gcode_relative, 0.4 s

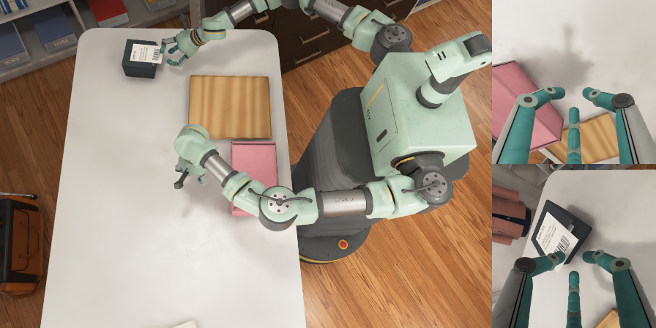R 719 -435 937, 72 -8 -69, -68 7 -73, 32, tips 0 -24 147, 21 12 146, -21 12 147. L 616 52 980, 0 0 -100, 100 -1 0, 32, tips 0 24 147, 21 -12 146, -21 -12 146. Base. Camera 566 450 2100, -9 -35 -93, -100 6 8

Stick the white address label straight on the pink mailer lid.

T1 G91 G1 X-0.6 Y-0.2 Z0.3 A0.0 B0.0 C0.0 S32.0
T2 G91 G1 X-0.6 Y0.1 Z0.5 A0.0 B0.0 C0.0 S32.4
